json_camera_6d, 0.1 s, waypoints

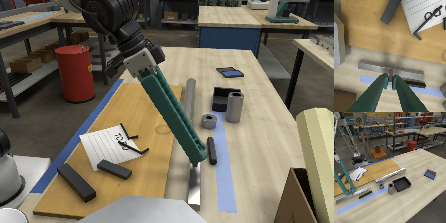R 76 104 704, 47 78 41, 3 -48 88, 12. Camera 1379, 1 -88 -48
{"arm": {"position": [0.076, 0.104, 0.704], "rotation": [-0.880, 0.403, 0.251, 0.031, -0.478, 0.878], "gripper": 0.012}}

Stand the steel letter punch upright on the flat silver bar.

{"arm": {"position": [0.076, 0.107, 0.706], "rotation": [-0.879, 0.406, 0.251, 0.032, -0.475, 0.879], "gripper": 0.000}}
